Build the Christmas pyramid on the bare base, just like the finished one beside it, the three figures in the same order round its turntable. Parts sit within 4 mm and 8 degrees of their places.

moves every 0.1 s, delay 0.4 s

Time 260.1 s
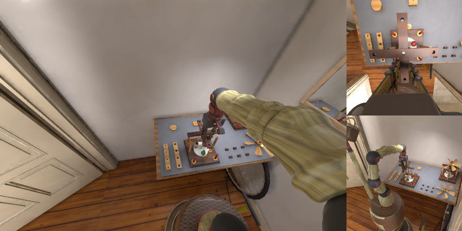C546 R547638341500600499599500516025e548532243

R502501499
R501501499
R501502499
R500501499
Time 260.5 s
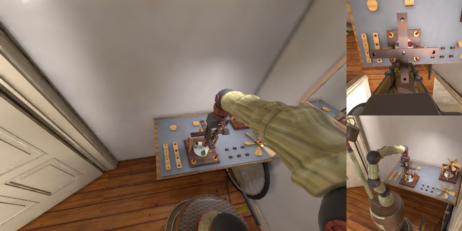C546 R552640341500600500599500515025e547532244

R500501499
R501500499
R502501499
R502504499
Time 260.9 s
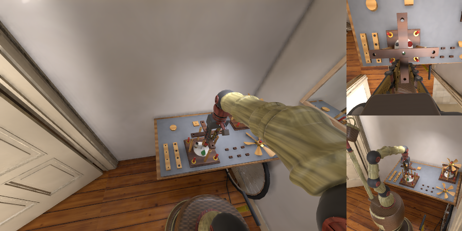C546 R552641342500600500599500516025e548532245

R501506499
R500504499
hold
hold
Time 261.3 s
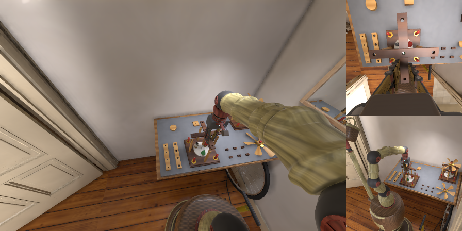C546 R552642342500600500599500515025e548532245

hold
R501505499500499500500
R501511499499499500500
R501513499
R501510499
